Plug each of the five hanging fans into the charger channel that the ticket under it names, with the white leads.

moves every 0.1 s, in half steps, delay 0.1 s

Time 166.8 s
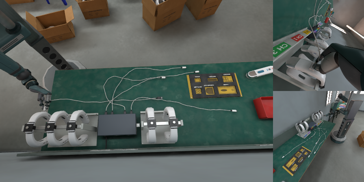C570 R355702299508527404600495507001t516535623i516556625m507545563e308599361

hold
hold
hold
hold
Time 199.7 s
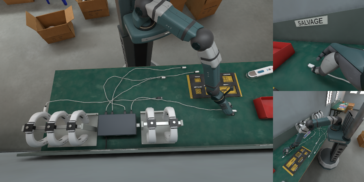C570 R654739301574567505507500400016t515526624i515569626m506543574e571636362

R520522498
R520520498500498500500
R514518498
R508516500
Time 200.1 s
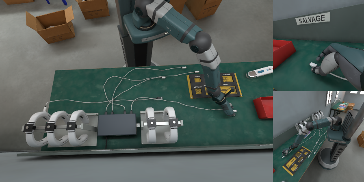C570 R659743301574567506508500400016t515526624i515569626m506543574e572644363

R504512499
R502510499
hold
hold
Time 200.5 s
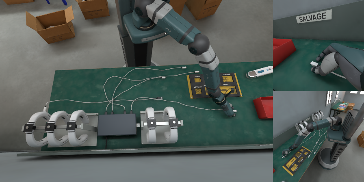C570 R659745300574567506508500400015t516525624i516568625m506543574e572646363

R500508500t499505500i500495500
hold
Ri500495500
Rt499505500i500494500
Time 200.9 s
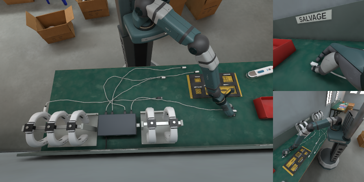C570 R659745300574567506508500400011t516529625i516566626m506543574e571646363

Rt499505500i500493500
Rt499505500i500492500
Rt499505500i500491499
Rt499505500i501490499
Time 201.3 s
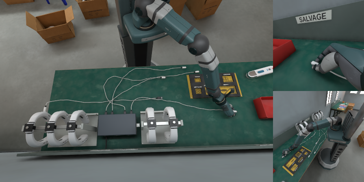C570 R659744300575566506508500400004t516533625i516561627m506543574e571646363

Rt499502499i500494498
Rt500509497i502488496m500500499
Rt500516494i503481492m500500497
Rt501521492i504478491
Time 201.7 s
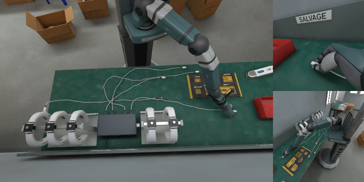C570 R659745300574566506508500400001t517535625i517558626m506544573e571646363

R499508503m500500497
Rm500500497
Rm500500497
hold
Rm500500497
R499506503
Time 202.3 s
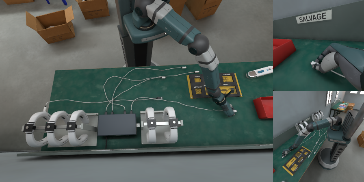C570 R660745300575566506508500400000t516535624i516557626m506544568e571646363

R499490503
R499470503m500500497
R498448501t501517494i503481493
R496440501t501511497i502487496m500500497
